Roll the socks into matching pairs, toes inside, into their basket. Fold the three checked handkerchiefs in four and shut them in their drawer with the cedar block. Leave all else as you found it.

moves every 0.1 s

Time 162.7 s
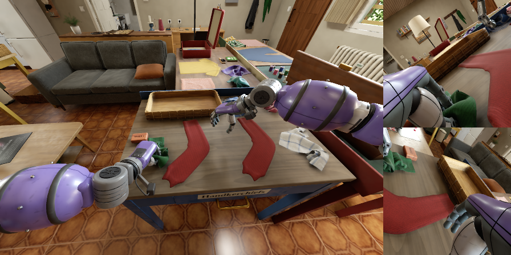C545 R533598347500600500423500564053t515513624i521580625m504581625r487580622e604544281 L465611319506593537486538409011t515470626i522444627m504444626r487447622e389557255 E495545

Lt501479494i499512495m501506497
Lt502476492i499514494m501507497
hold
hold
hold
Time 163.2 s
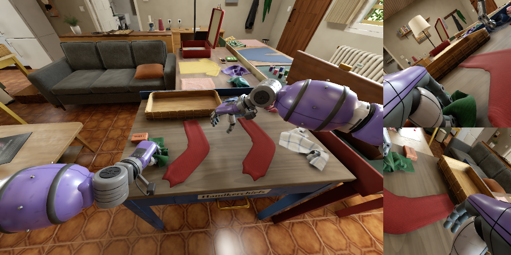C545 R533598347500600500423500564053t515513624i521580625m504581625r487580622e604544281 L465611319506593537486538409007t516466625i523444626m504444626r487449622e389557255 E495545

L500499499492499501500
L501494498485497502500
L501491497483497502500e505482517
L501490497483497502500e505480517
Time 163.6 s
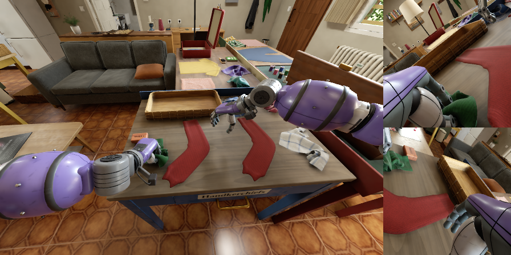C545 R533598347500600500423500564053t515513624i521580625m504581625r487580622e604544281 L466609317503598522488522403006t516466625i523444626m505445625r487450622e390552260 E495545

L500489498483497502500
L500489499482497502500
L501491499483497502500
L501491500484497501500
